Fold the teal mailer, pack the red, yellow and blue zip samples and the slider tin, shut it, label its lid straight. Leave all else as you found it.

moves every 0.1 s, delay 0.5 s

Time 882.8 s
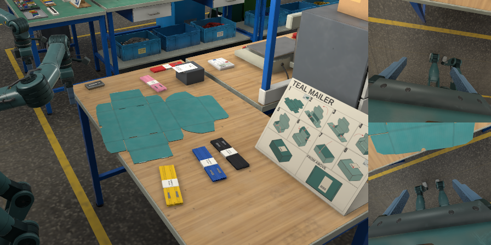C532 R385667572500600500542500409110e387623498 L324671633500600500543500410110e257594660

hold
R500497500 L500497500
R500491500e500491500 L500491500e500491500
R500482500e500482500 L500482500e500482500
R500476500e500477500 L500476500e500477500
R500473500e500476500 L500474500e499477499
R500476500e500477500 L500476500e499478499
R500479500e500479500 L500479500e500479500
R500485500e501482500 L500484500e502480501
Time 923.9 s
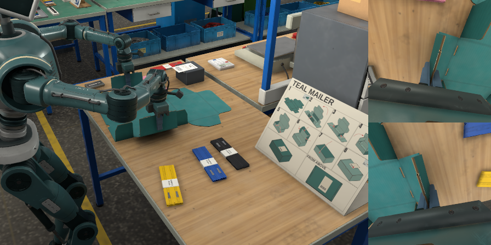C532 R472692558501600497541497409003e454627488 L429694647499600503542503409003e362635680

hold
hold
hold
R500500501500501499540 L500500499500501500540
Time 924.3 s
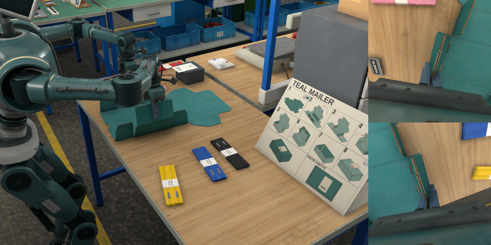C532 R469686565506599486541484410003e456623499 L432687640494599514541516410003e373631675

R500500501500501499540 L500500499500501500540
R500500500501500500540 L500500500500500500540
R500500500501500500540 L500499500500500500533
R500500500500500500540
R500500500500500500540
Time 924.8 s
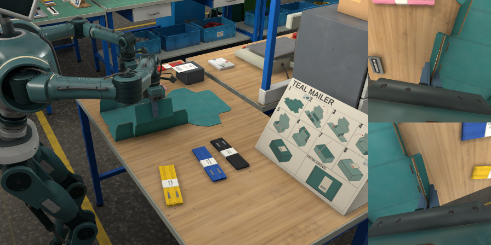C532 R469686565506599485541484410003e456623500 L432688640494599515541516410003e373631675

R500500500500500500532
hold
hold
hold
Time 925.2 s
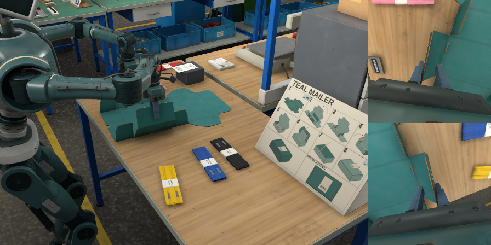C532 R469686565507599486540485410038e456623499 L432687640494599515540516410039e373631675

R500498499 L500499501499500500500
R502491496503499502500 L498491503496500499500
R505482491507499503500 L495481507493499497500
R508475483509500504500 L491473515491499495500
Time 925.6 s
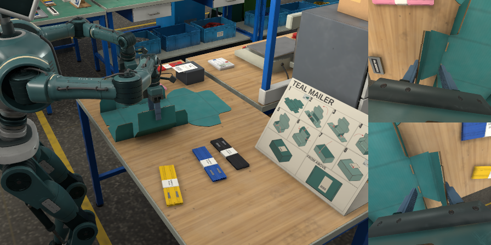C532 R469686565507599486540485410074e456623499 L432687640494599515540516410050e373631675

R508474480509498505500 L490473519490502495500
R498487493506488504500 L499486509491513495500
R486500508503477502500 L509501494492524493500
R478508517500471501500 L514509486493529492500
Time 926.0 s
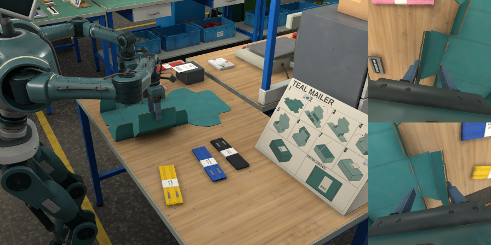C532 R469684564505599489541488410075e455622495 L432685641495599511541512409050e370630677

R477509519500471500500 L515509485493530492500e503506498
R477509518500471500500 L515508484494530492500
R477509518500471500500e503501517 L515509484494531492500
R476509519500472500500e503500518 L517512482495531492500
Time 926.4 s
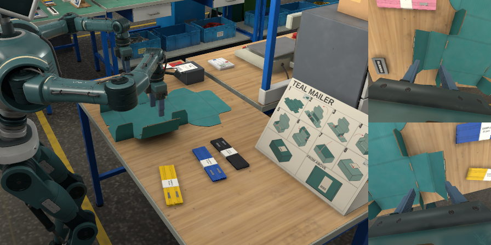C532 R470676559500600500552500414075e453621487 L430677645503600497530496405050e362629681

R473510521500472500500 L520516480498531492500
R469513523500474499500 L522520475501530492500
R467515525500476499500 L523523473503530492500
R464516527501476499500 L525524472504531492500
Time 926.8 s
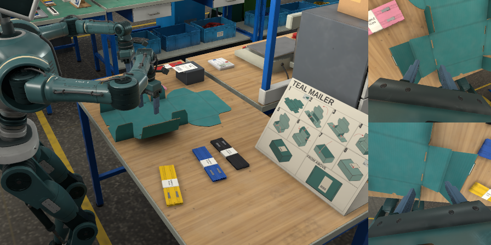C532 R460680567500600500583500444075e455622494 L436681638510598484485485402050e363633680

R465516527501476499500 L524525474504530492500e527508478
R464516527500476499500 L522527475504528493500
R464516527500476498500 L518528480503523494500
R465516526501476498500 L511531489502513496500
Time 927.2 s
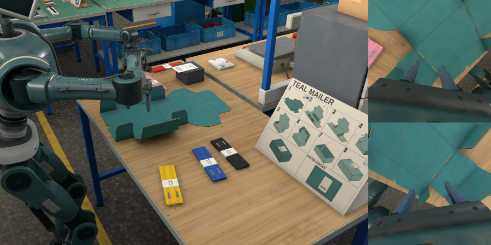C532 R448685577502600500598498481075e456625504 L445688629511597476442487419050e372638674

R466516524501477499500e491507535 L505533495501506498500
R474519514500486499500 L501530499
R483522502501495499500 L500523500500500499500
R488524495 L501512501
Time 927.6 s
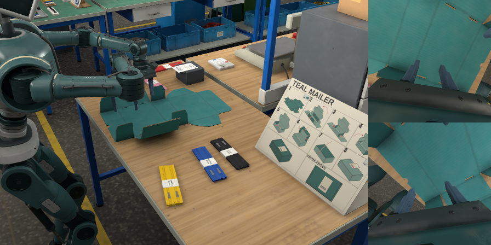C532 R433691588503600501599497517075e454628519 L454699618510597476413497451050e383642665

R491523494501500499500
R495515497
hold
hold
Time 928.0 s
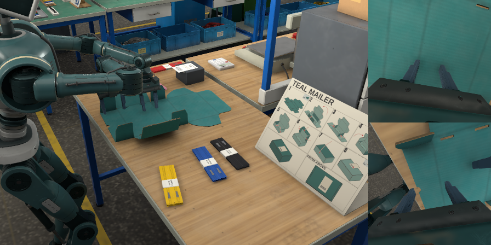C532 R420699596506600502591494542075e451633530 L456711616511597476409500459050e384648662

hold
hold
hold
R503500501
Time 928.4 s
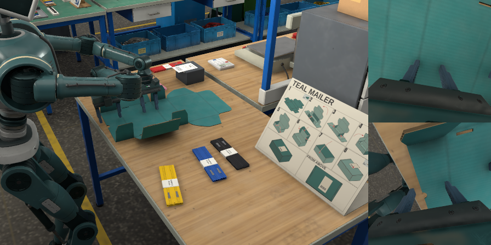C532 R417707594507600503590492542075e451636530 L456711616511596476409500459050e384648662

hold
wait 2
R505508501499500501500
R509515503499500502500
R514512506
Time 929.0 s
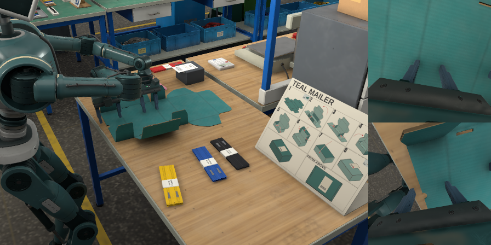C532 R417707594507600503590492542075e451636530 L456711616511596476409500459050e384648662

R516505507
R516502507
R516501507500501500500
R514499506498501504500 L497511499
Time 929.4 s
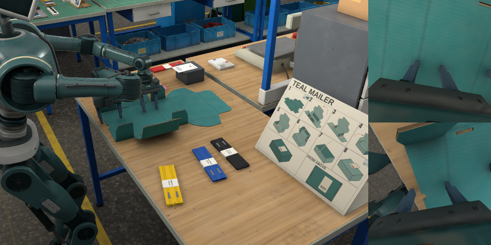C532 R419710595505600502591494542075e451638529 L456711616511596476409500459050e384648662

R511496505497501508500
R510494504495501510500
R510493504495501511500
R511491504495501510500
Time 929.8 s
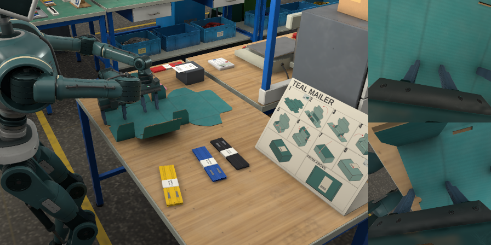C532 R422710596502600501590497543078e450638529 L458711616512596477409501458047e384648662

R512490505496501508500e500494503
R511489506497501507500
R512488506498501506500
R513488507498501506500
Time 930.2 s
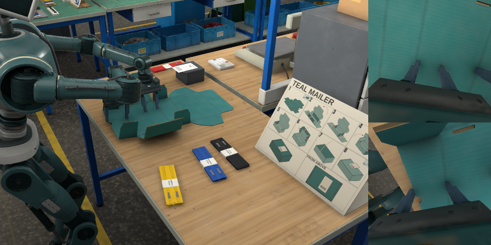C532 R423708597487599494589515542078e450639530 L457711616512596477409501458048e384648662

R512489507
R501493501503501493500
R488497495508501482500
R481506491511501476500
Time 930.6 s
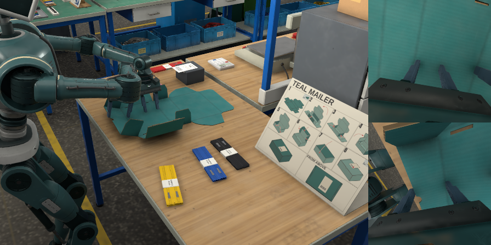C532 R426704598474596488586529541078e450639532 L457711616512596477409501458048e384648662

R485513492513500473500
R496515498513500473500
R505512503512500475500
R510500506509500481500
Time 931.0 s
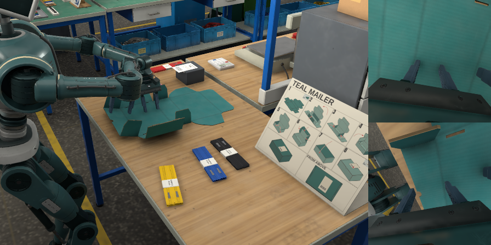C532 R425701597481598491589521541075e451636530 L457711616512596476409501458048e384648662

R512488506506500488500
R514484506e502485499
R518486508499500502500
R521491509495501509500
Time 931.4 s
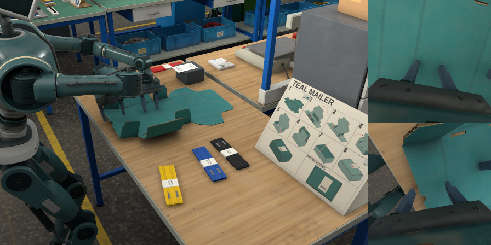C532 R422706596520598509589478541075e451633531 L457711616512596476409501458049e384648662

R520496508492501516500
R517500507491501518500
R514503506492500518500
R509504504495500511500
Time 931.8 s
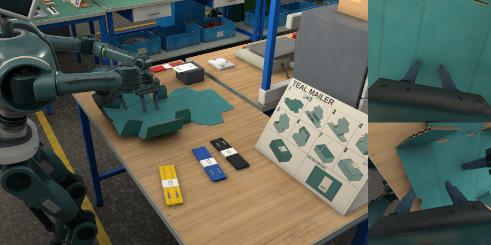C532 R426701598528595513586469540077e451628531 L457711616512596476409501458048e384648662

hold
R505503501500501500500
hold
R505503501500500500460
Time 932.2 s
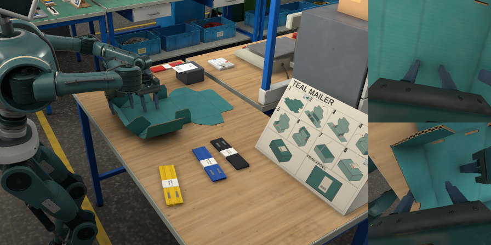C532 R431700601504600502590496542077e452630530 L457711616512596476409501458048e384648662

R507503501500500500460
R509503502500499499460
R508503502500499499460
R505502501500500500460
